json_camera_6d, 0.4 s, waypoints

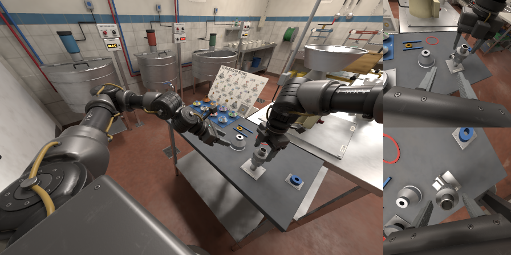R 304 102 548, 0 76 65, 17 64 -75, 71. L 143 48 550, 81 35 46, 15 64 -76, 49. Base. Camera 572, 0 -76 -65
{"right": {"position": [0.304, 0.102, 0.548], "rotation": [0.985, -0.112, 0.132, 0.173, 0.640, -0.749], "gripper": 0.071}, "left": {"position": [0.143, 0.048, 0.550], "rotation": [0.563, -0.684, -0.463, 0.153, 0.637, -0.756], "gripper": 0.049}, "base": [0.000, 0.000, 0.000]}

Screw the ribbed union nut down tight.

{"right": {"position": [0.304, 0.123, 0.566], "rotation": [0.985, -0.112, 0.132, 0.173, 0.640, -0.749], "gripper": 0.071}, "left": {"position": [0.143, 0.048, 0.550], "rotation": [0.563, -0.685, -0.463, 0.153, 0.637, -0.756], "gripper": 0.049}, "base": [0.000, 0.000, 0.000]}
